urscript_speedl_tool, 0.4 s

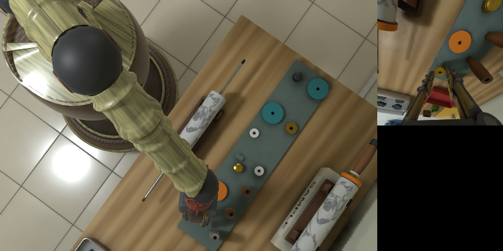R 13 1293 -133, -3 94 -33, 99 -1 -11, 33. Base. Camera 1352, -1 100 9, 100 1 0

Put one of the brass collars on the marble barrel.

speedl(in_tool([-0.039, -0.065, -0.031, -0.08, 0.51, 0.17]), a=5)
rq_move(207)
set_base([0.000, 0.000, 0.000])
